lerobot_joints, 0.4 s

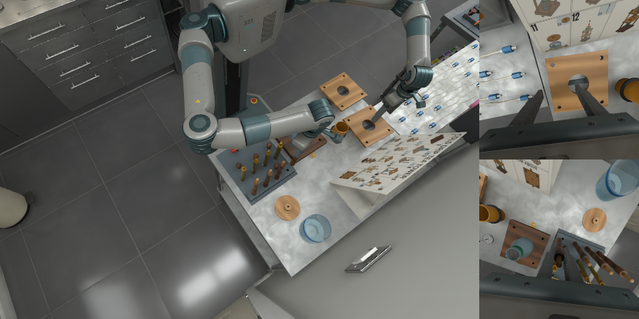R joints 96 32 -89 103 -85 93 -124, 594 -131 993, 0 0 -100, 25 -97 0, 21. L joints 90 52 -100 94 -91 80 -143, 633 364 873, 0 0 -100, -8 -100 0, 83. Torso joints 683. Base. Camera 805 -566 1901, -31 23 -92, 56 83 2
{"right_j1.pos": 95.6, "right_j2.pos": 32.0, "right_j3.pos": -89.2, "right_j4.pos": 103.0, "right_j5.pos": -84.9, "right_j6.pos": 92.5, "right_j7.pos": -123.5, "right_grip.pos": 16, "left_j1.pos": 89.9, "left_j2.pos": 52.2, "left_j3.pos": -99.7, "left_j4.pos": 93.5, "left_j5.pos": -90.8, "left_j6.pos": 80.1, "left_j7.pos": -142.9, "left_grip.pos": 64, "t1.pos": 683.3, "forward.pos": 0.0, "left.pos": 0.0, "turn_left.pos": 0.0}

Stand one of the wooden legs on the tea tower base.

{"right_j1.pos": 96.9, "right_j2.pos": 19.4, "right_j3.pos": -88.9, "right_j4.pos": 99.8, "right_j5.pos": -83.3, "right_j6.pos": 92.2, "right_j7.pos": -114.2, "right_grip.pos": 9, "left_j1.pos": 89.8, "left_j2.pos": 52.2, "left_j3.pos": -99.7, "left_j4.pos": 93.5, "left_j5.pos": -90.8, "left_j6.pos": 80.1, "left_j7.pos": -142.9, "left_grip.pos": 64, "t1.pos": 683.7, "forward.pos": 0.0, "left.pos": 0.0, "turn_left.pos": 0.0}
